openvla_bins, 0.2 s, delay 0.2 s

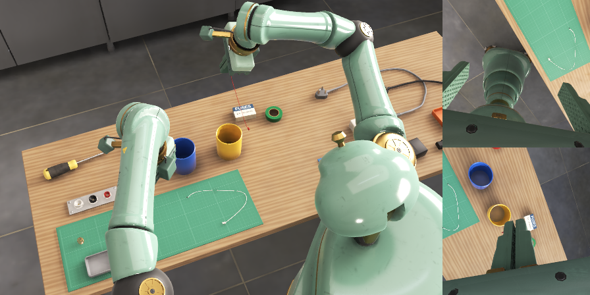R 9 -197 1200, -30 28 91, -16 -96 24, 2. L -133 84 1025, 2 58 81, 41 -74 53, 110. Camera 1267, -1 -58 -81

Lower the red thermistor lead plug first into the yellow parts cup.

129 120 133 128 128 128 0 128 128 128 128 128 128 255
